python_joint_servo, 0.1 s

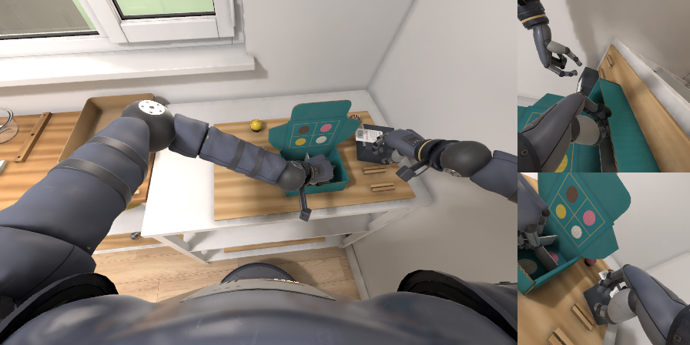R joints 0 86 -24 119 39 -30 33, 478 -384 132, 22 -11 -97, 92 35 17, 19, tips 15 30 124, 24 63 125, 6 64 125, -10 40 66, -22 39 60. L joints 76 -1 -116 93 16 -44 50, 450 -187 57, 46 -3 -89, -18 97 -12, 0, tips 15 -40 124, 24 -51 126, 6 -54 125, -10 -42 56, -22 -42 51. Torso joints 782. Base. Camera 118 -1 638, 51 0 -86, -1 -100 0
right.servo_j([-0.008, 1.508, -0.418, 2.079, 0.685, -0.521, 0.579])
right.gripper.move(0.019)
right.move_thumb(0.015, 0.030, 0.124)
right.move_index(0.024, 0.063, 0.125)
right.move_middle(0.006, 0.064, 0.125)
right.move_ring(-0.010, 0.040, 0.066)
right.move_little(-0.022, 0.039, 0.060)
left.servo_j([1.332, -0.013, -2.025, 1.628, 0.277, -0.761, 0.869])
left.gripper.move(0.000)
left.move_thumb(0.015, -0.040, 0.124)
left.move_index(0.024, -0.051, 0.126)
left.move_middle(0.006, -0.054, 0.125)
left.move_ring(-0.010, -0.042, 0.056)
left.move_little(-0.022, -0.042, 0.051)
torso.move(0.782)
base.move(0.000, 0.000, 0.000)

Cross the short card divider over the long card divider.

right.move_little(-0.021, 0.040, 0.059)
left.servo_j([1.325, -0.013, -2.026, 1.625, 0.270, -0.761, 0.871])
left.move_thumb(0.019, -0.056, 0.118)
left.move_index(0.021, -0.042, 0.121)
left.move_middle(0.006, -0.047, 0.122)
left.move_ring(-0.010, -0.043, 0.056)
left.move_little(-0.021, -0.041, 0.051)
